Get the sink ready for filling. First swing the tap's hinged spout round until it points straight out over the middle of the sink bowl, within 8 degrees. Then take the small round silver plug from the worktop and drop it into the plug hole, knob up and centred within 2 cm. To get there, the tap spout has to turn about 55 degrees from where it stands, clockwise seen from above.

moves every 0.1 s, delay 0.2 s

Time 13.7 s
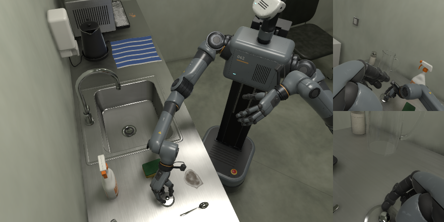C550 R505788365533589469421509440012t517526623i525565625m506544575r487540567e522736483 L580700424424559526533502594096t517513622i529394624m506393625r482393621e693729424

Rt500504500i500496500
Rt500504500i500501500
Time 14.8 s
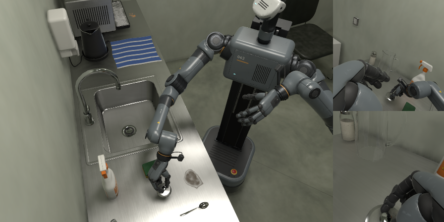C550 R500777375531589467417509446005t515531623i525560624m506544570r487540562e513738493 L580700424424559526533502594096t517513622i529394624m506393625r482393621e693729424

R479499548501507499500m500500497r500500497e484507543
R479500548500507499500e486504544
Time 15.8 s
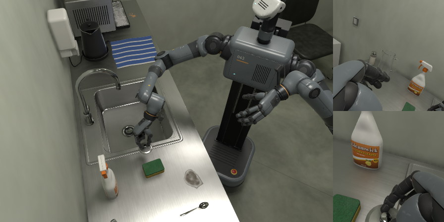C550 R477774427521589459405509471005t516531623i525560625m506544564r487542557e499739543 L580700424424559526533502594096t517513622i529394624m506393625r482393621e693729424

R479499548500507500500e506485541
R479501549500507500500e509485540
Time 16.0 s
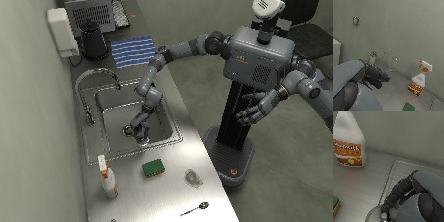C550 R473774437518589459403509477005t516531623i525560625m506545564r487542557e499737552 L580700425424559526533502594096t517513622i529394624m506393625r482393621e693729424

R479503549500507500500e511485537
R479507547500508500500e513489533
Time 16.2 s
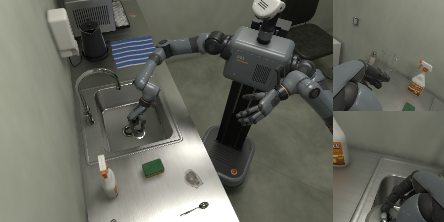C550 R468774448516589457402509482005t516531623i525560625m506545564r487542557e501734561 L580700424424559526533502594096t517513622i529394624m506393625r482393621e693729424

R480512546501508500500e515495529
R481519545501508500500e517500526
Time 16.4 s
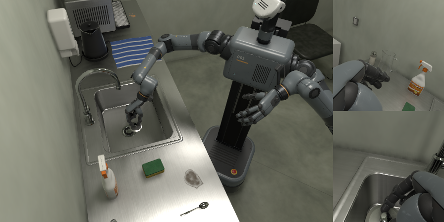C550 R463775459514589456401509487005t516531623i525560625m506545564r487542557e503730570 L580700425424559526533502594096t517513622i529394624m506393625r482393621e693729424

R482525542500508500500e517503522
R484531537500507500500e516507517
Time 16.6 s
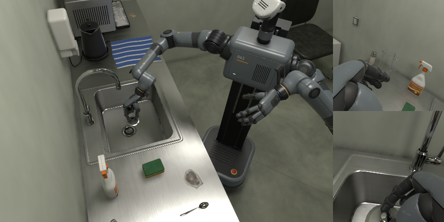C550 R459777469511589456401509493005t516531623i525560625m506545564r487542557e507729577 L580700425424559526533502594096t517513622i529394624m506393625r482393621e693729424

R486536534501507500500e514510512
R488541529501507500500e512513507
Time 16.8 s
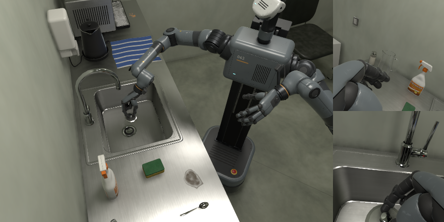C550 R454782478509589455400509499005t516531623i525560625m506545564r487542557e510730582 L580700425424559526533502594096t517513622i529394624m506393625r482393621e693729424

R490544524500506500500e511516503
R492543520500505500500e510516500
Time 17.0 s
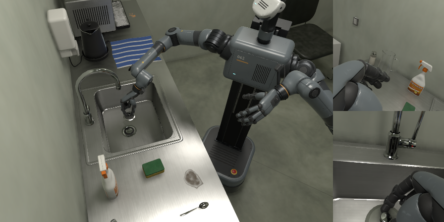C550 R451790486506589455401509505005t516531623i525560625m506545564r487542557e514732585 L580700425424559526533502594096t517513622i529394624m506393625r482393621e693729424

R494538517500504500500e508515498
R495531513500504500500
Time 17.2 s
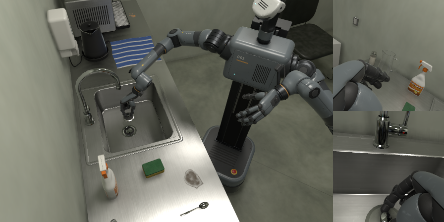C550 R448800491505589455401510509005t516531623i525560625m506545564r487542557e516735585 L580700425424559526533502594096t517513622i529394624m506393625r482393621e693729424

R497523510500503501500
R499512505t505515496i499485494r500501500
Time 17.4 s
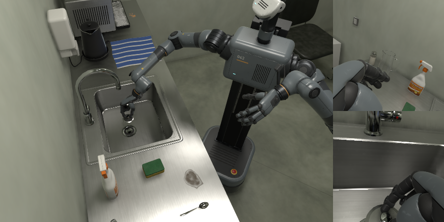C550 R447809495503589455401510512005t516531623i525560625m506545564r487542557e518739585 L580700424424559526533502594096t517513622i529394624m506393625r482393621e693729424

hold
hold
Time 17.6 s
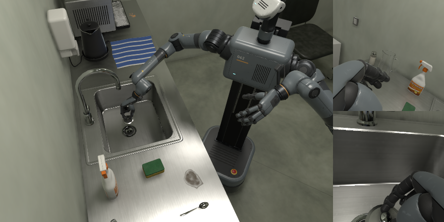C550 R446814497502589454402510514005t516531623i525560625m506545564r487542557e519741584 L580700425424559526533502594096t517513622i529394624m506393625r482393621e693729424

hold
R500507493
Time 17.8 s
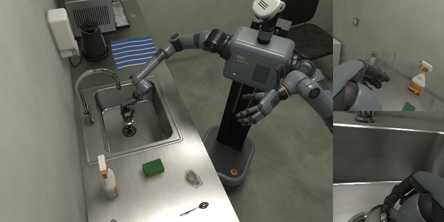C550 R446815498501589454402509515005t517531623i525560624m506545564r486543557e519741584 L580700425424559526533502594096t517513622i529394624m506393625r482393621e693729424

R501514486
R501519482
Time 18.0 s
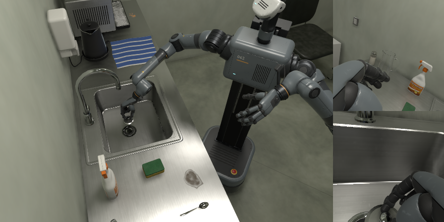C550 R446815497501589455402509515005t517530623i525560624m506545564r486543557e519741584 L580700425424559526533502594096t517513622i529394624m506393625r482393621e693729424

R501521482
R501520486
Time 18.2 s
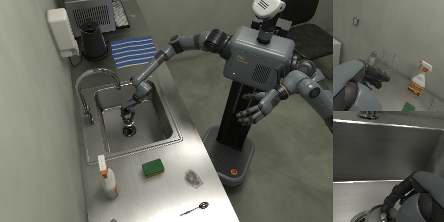C550 R446818495501589455402509515005t517530623i525560624m506545564r486543557e518744581 L580700425424559526533502594096t517513622i529394624m506393625r482393621e693729424

R501518492
R501514496
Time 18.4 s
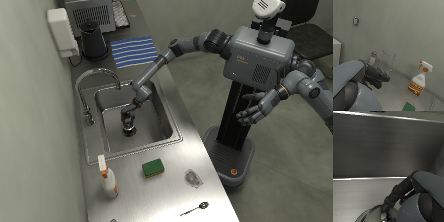C550 R446823490502589455402509515005t517530623i525560624m506545564r486543557e518748577 L580700424424559526533502594096t517513622i529394624m506393625r482393621e693729424

R501510498
R500505500
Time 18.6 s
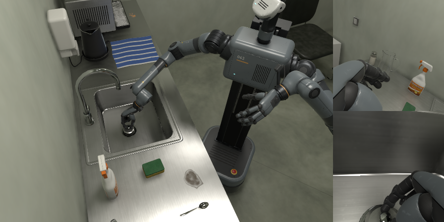C550 R446827488501589455402509515005t517530623i525560624m506545564r486543557e518750575 L580700424424559526533502594096t517513622i529394624m506393625r482393621e693729424

hold
hold
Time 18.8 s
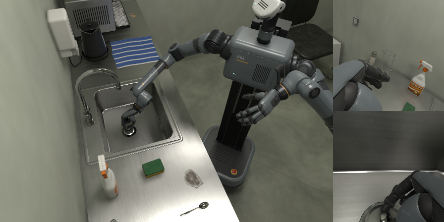C550 R446830488501589455401509515005t517530623i525560624m506545564r486543557e518751573 L580700425424559526533502594096t517513622i529394624m506393625r482393621e693729424

hold
Rt501508498i499492498
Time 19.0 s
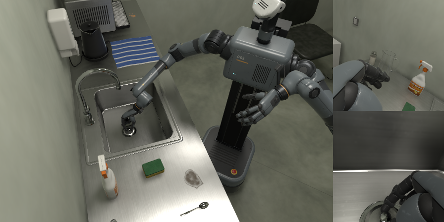C550 R446830488501589454402509515005t517530623i525560624m506545564r486543557e518751573 L580700424424559526533502594096t517513622i529394624m506393625r482393621e693729424

Rt501500500i500499500
Rt500499500i500501500
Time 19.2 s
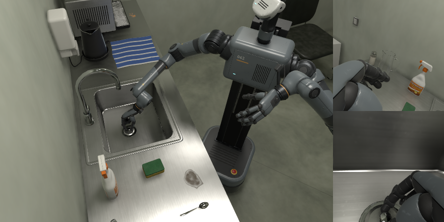C550 R446830488501589454402509515005t517530623i525560624m506545564r486543557e518751573 L580700425424559526533502594096t517513622i529394624m506393625r482393621e693729424

Rt500498500i500501500
Rt500498500i500502500
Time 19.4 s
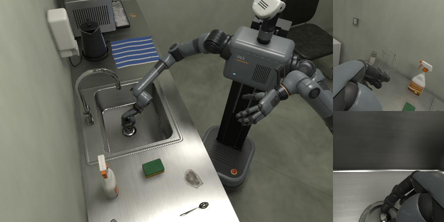C550 R446830488501589455402509515006t517530623i525561625m506545564r486543557e518751573 L580700425424559526533502594096t517513622i529394624m506393625r482393621e693729424

Rt500498500i500502500
Rt500492500i501509500m500499504r500499504
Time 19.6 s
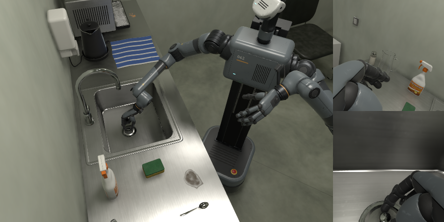C550 R446830488501589455402509515009t517528624i525562625m506545564r486543557e518751573 L580700425424559526533502594096t517513622i529394624m506393625r482393621e693729424

Rt500489500i501513500m500499507r500499505
Rm500499508r500499505
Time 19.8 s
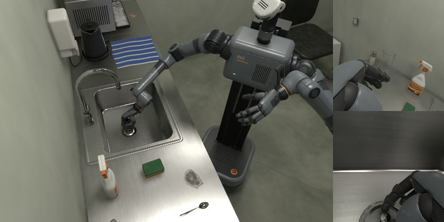C550 R446830488501589454402509515011t517527624i525564625m506545564r486543557e518751573 L580700425424559526533502594096t517513622i529394624m506393625r482393621e693729424

Rm500500506r500499505
Rm500500504r500499505
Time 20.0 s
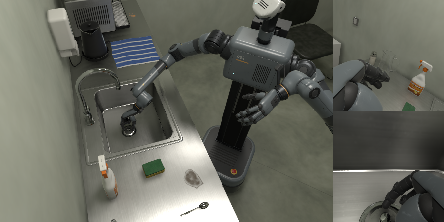C550 R446830488501589454402509515022t517520624i526572625m506543569r487542561e518751573 L580700425424559526533502594096t517513622i529394624m506393625r482393621e693729424

Ri500501500m500500503r500499504
hold
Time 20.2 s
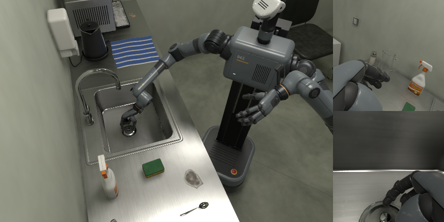C550 R446830488501589455402509515026t517517624i526576625m506543572r487541563e518751573 L580700425424559526533502594096t517513622i529394624m506393625r482393621e693729424

hold
R500495501
R500487502
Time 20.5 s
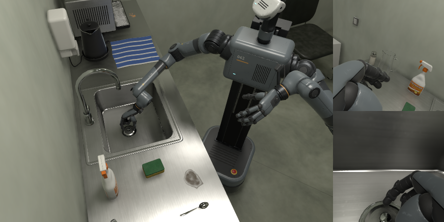C550 R446830488501589455402509515027t517516624i526576625m506543574r487541566e518751573 L580700425424559526533502594096t517513622i529394624m506393625r482393621e693729424

R501475503499500500500e501491512
R503463505497500500500e502485519
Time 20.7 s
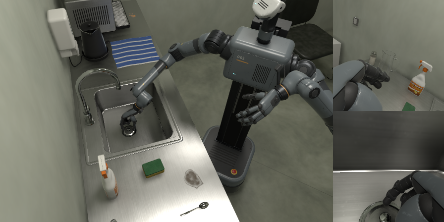C550 R446829488501589455402509515027t517516624i526577625m506543575r487540566e518751574 L580700424424559526533502594096t517513622i529394624m506393625r482393621e693729424

R507455506494499500500e504480524
R511451505490498501500e508479527
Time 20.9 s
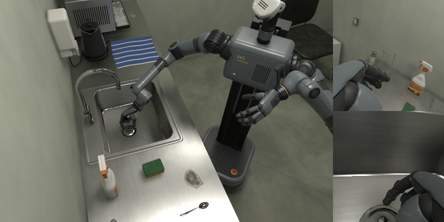C550 R446824489501589454402509515027t517516624i526577625m506543575r487540566e518749576 L579700424424559526533502594096t517513622i529394624m506393625r482393621e693729424

R513450505488498501500e512479528
R515450505487498501500e515479528
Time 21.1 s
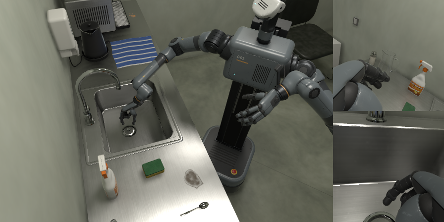C550 R448814490501587450401509514027t517516624i526577625m506543575r487540566e519744582 L579700424424559526533502594096t517513622i529394624m506393625r482393621e693729424

R515453504486498501500e517483524
R513458503487498501500
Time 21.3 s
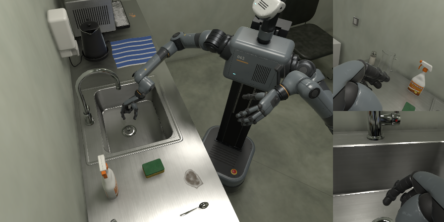C550 R451803491501582443401510512027t517516624i526577625m506543575r487540566e522740588 L580700425424559526533502594096t517513622i529394624m506393625r482393621e693729424

R510465503490498501500
R508473502492498501500
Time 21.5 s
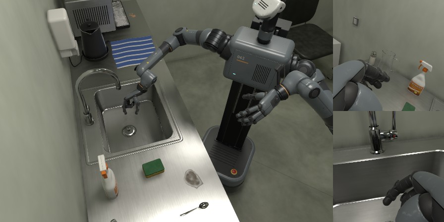C550 R454792492501576435401510509027t517516624i526577625m506543575r487540566e526736594 L580700425424559526533502594096t517513622i529394624m506393625r482393621e693729424

R505483501494499500500
R502493501
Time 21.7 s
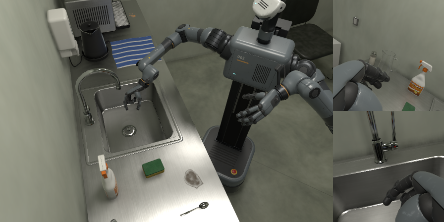C550 R457784492502571430401510507027t517516624i526577625m506543575r487540566e528733597 L580700425424559526533502594096t517513622i529394624m506393625r482393621e693729424

hold
hold
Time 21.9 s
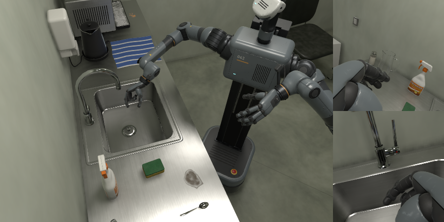C550 R458780492502568426401510506027t517516624i526577625m506543575r487540566e530731599 L580700425424559526533502594096t517513622i529394624m506393625r482393621e693729424

hold
R500500500
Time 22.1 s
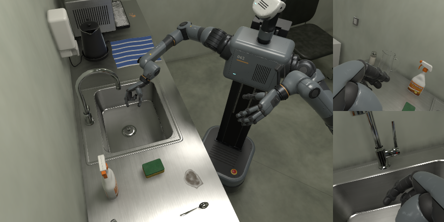C550 R458779492503567426401510506027t517516624i526577625m506543575r487540566e530731599 L580700425424559526533502594096t517513622i529394624m506393625r482393621e693729424

hold
hold
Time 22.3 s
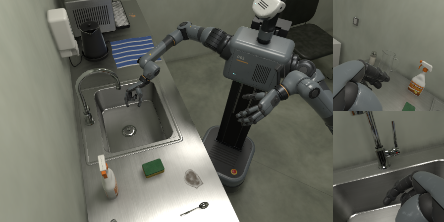C550 R458779492503567426401510506027t517516624i526577625m506543575r487540566e530731599 L580700425424559526533502594096t517513622i529394624m506393625r482393621e693729424

hold
hold
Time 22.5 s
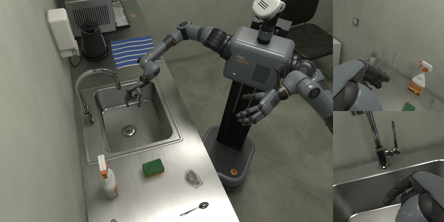C550 R458779492503567426401510506027t517516624i526577625m506543575r487540566e530731599 L580700425424559526533502594096t517513622i529394624m506393625r482393621e693729424

hold
hold
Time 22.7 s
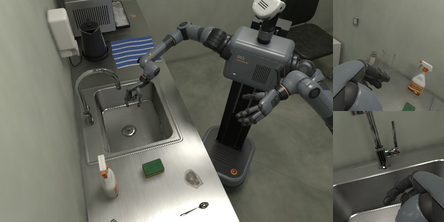C550 R458779492503567426401510506027t517516624i526577625m506543575r487540566e530731599 L580700425424559526533502594096t517513622i529394624m506393625r482393621e693729424

done
